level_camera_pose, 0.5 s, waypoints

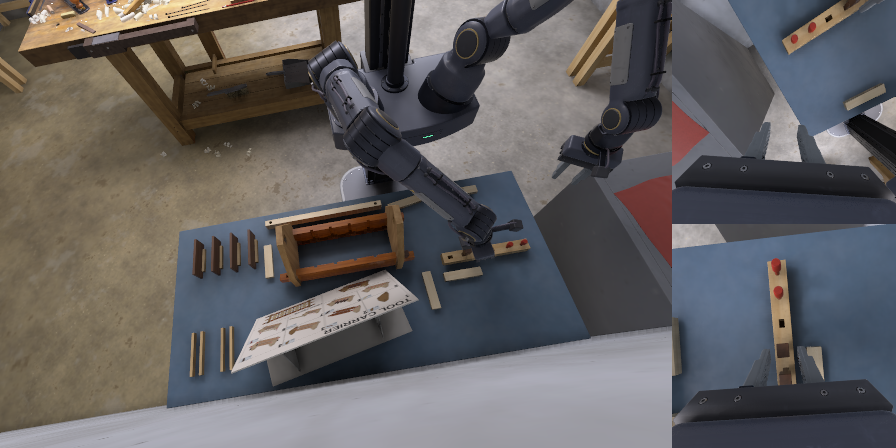R 325 880 309, 33 94 5, 15 0 -99, 38. L 538 756 457, 0 100 0, -89 0 45, 38. Base. Camera 947, -9 90 42, 99 10 0
R581720327533594505515500401038 L634689364500600500411500545038 B500500500

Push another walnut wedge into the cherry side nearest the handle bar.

R582721327534594505515500401000
